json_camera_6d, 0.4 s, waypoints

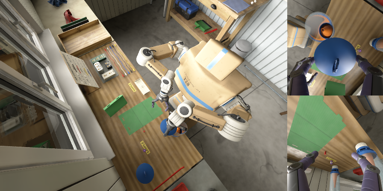R 126 100 1055, -13 74 66, 96 27 -11, 90, tips 0 -54 146, 0 53 146. L 165 205 879, -1 40 92, -45 82 -36, 104, tips 0 62 146, 0 -59 147. Base. Camera 1168, 1 -40 -92
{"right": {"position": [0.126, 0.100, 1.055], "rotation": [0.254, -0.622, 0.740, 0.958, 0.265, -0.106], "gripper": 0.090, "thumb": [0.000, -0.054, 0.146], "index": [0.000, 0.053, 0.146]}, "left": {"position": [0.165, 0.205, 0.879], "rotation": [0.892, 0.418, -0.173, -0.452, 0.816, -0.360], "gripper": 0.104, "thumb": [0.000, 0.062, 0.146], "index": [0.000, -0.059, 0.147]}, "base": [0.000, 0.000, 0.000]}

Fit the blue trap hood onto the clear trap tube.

{"right": {"position": [0.127, 0.099, 1.054], "rotation": [0.253, -0.622, 0.741, 0.958, 0.265, -0.105], "gripper": 0.090, "thumb": [0.000, -0.054, 0.146], "index": [0.000, 0.053, 0.146]}, "left": {"position": [0.166, 0.205, 0.879], "rotation": [0.892, 0.418, -0.172, -0.452, 0.816, -0.361], "gripper": 0.090, "thumb": [0.000, 0.043, 0.148], "index": [0.000, -0.031, 0.147]}, "base": [-0.040, 0.040, 0.000]}
